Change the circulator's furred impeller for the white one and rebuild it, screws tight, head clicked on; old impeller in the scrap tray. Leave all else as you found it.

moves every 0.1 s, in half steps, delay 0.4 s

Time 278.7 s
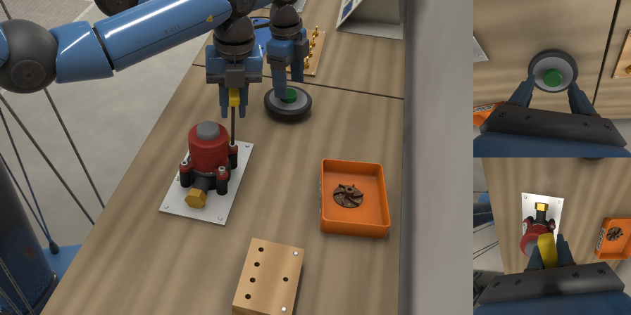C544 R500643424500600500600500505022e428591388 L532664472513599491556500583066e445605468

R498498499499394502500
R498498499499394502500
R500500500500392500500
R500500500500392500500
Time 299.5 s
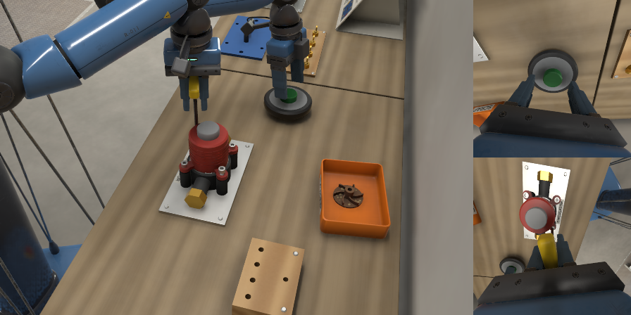C544 R482642428500600500401500484022e415598387 L532664472513599491556500583066e445605468

R502500501500400500500
R500500500500438500500
R500502500500478500500
R498508499
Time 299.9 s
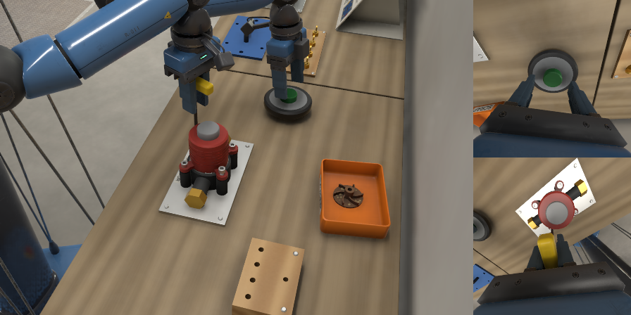C544 R482642428500600500436500423022e416598387 L532664472513599491556500583066e445605468

R498512499
R498510499
hold
R500504500
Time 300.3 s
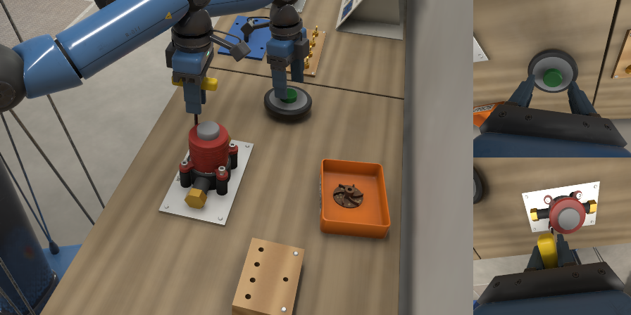C544 R483643428500600500479500402022e416598387 L532664472513599491556500583066e445605468

hold
R500504500500508500500
R499504497500546500500
R499504497500586500500
R499504497500604500500
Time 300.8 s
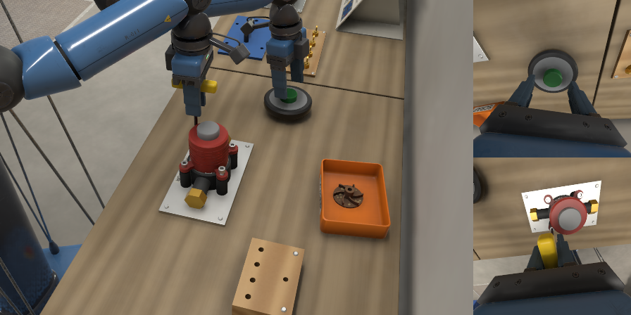C544 R482644428500600500479500402022e416598387 L532664472513599491556500583066e445605468

R498504499500608500500
R500504500500610500500
R500504500500610500500
R500504500500608500500
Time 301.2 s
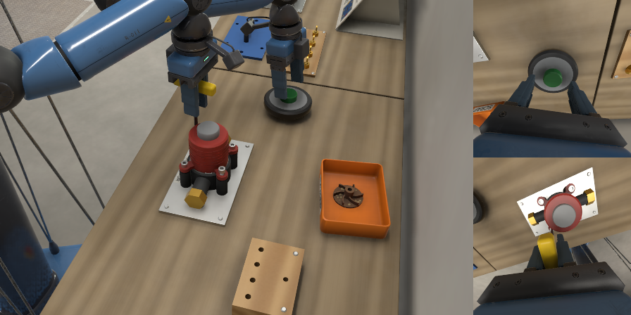C544 R482644428500600500448500415022e415598386 L532664472513599491556500583066e445605468

R500504500498608499500
R500504500498610499500
R500504500500610500500
R500504500500608500500
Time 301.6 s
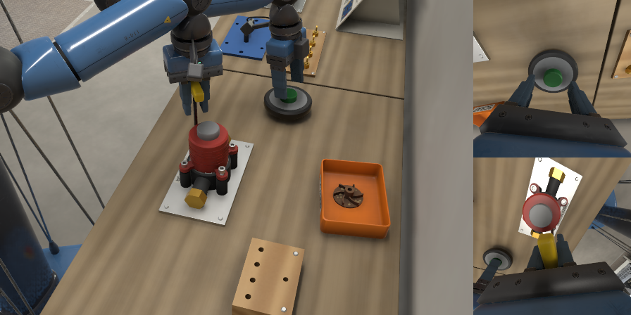C544 R482644428500600500405500470022e415599386 L532664472513599491556500583066e445605468

R500504500501608498500
R500504500499610497500
R502504501498608499500
R502504501500608500500
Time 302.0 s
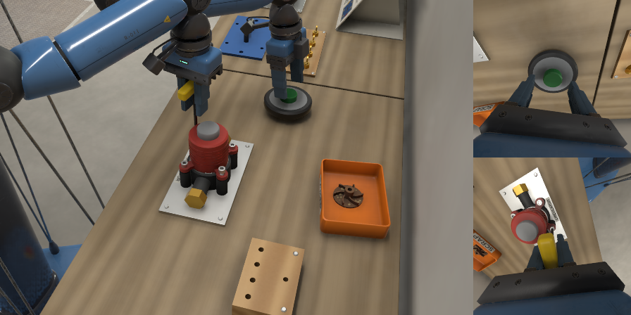C544 R482644428500600500413500549022e415599386 L532664472513599491556500583066e445605468

R503504499500610500500
R503504499498610499500
R503504499498608499500
R501504498499608497500
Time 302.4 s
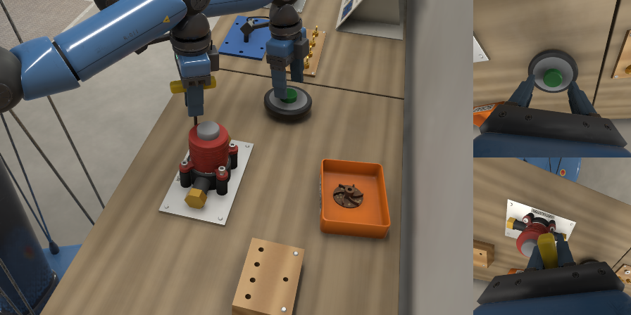C544 R482644428500600500476500597022e415599386 L532664472513599491556500583066e445605468

R501504498499610497500
R503504499498608499500
R503504499498608499500
R501502498498610499500
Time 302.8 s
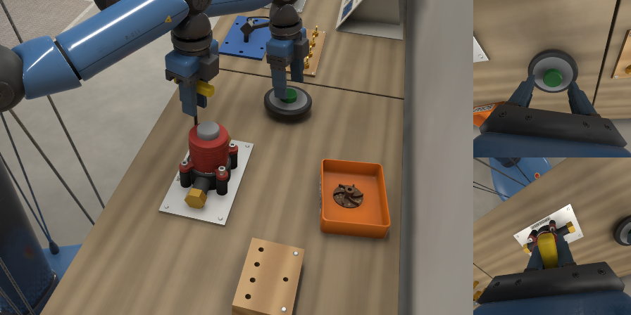C544 R482644429499600500563501578022e416598387 L532664472513599491556500583066e445605468

R501502498498610499500
R502502497498608499500
R502498497498600499500
R501492498498558499500
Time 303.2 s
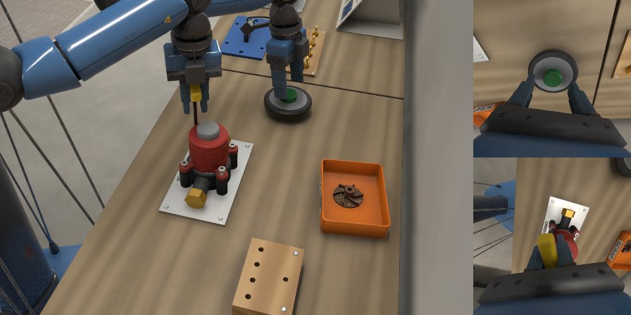C544 R482644429500600501600500507022e415598387 L532664472513599491556500583066e445605468

R501486498498508499500
R501488498498454499500
R500494500500412500500
R497498501500396500500
